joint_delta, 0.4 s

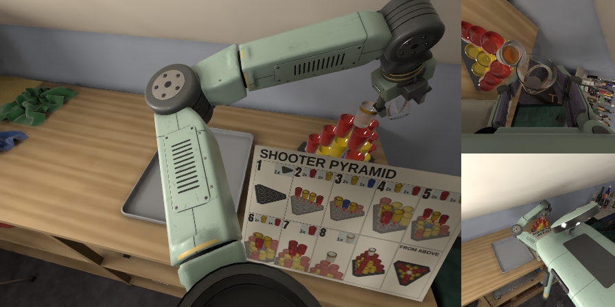R joints -34 102 68 109 92 71 -105, 735 -281 290, 44 -48 -75, 26 -74 63, 60. Torso joints 617. Base. Head 12 48. Camera 233 16 585, 66 14 -74, 21 -98 0

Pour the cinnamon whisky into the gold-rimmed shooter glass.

R480504501545521488641492 B500500500
